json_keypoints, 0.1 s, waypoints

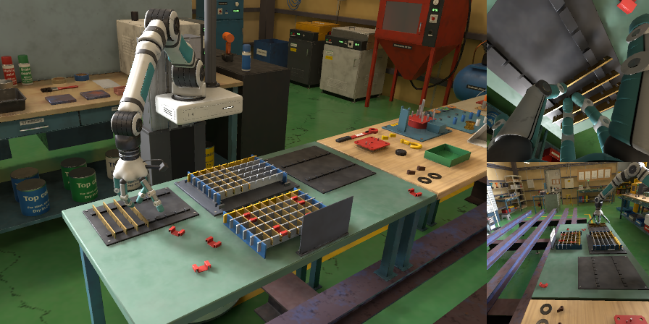R 487 -439 50, 0 1 -100, 0 -100 -1, 14, tips 0 -15 147, 112 -37 129, 9 12 146, -9 12 147, -113 -37 129. Base. Camera 1586 -851 703, -73 55 -41, 59 81 3
{"arm": {"points": [487.1, -440.1, 170.1, 486.6, -422.1, 50.2, 486.5, -456.4, 50.0], "thumb": [0.0, -15.4, 147.1], "index": [112.4, -36.8, 129.0], "middle": [9.1, 12.0, 146.5], "ring": [-9.0, 12.1, 146.7], "little": [-112.5, -36.6, 129.0]}, "base": [0.0, 0.0, 0.000]}

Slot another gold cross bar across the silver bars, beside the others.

{"arm": {"points": [486.2, -438.9, 165.9, 486.0, -421.3, 45.9, 485.8, -456.2, 45.9], "thumb": [0.0, -15.6, 147.0], "index": [112.5, -36.8, 128.9], "middle": [8.9, 12.6, 146.4], "ring": [-9.0, 11.9, 146.7], "little": [-112.6, -36.6, 128.9]}, "base": [-0.3, 0.2, -0.001]}
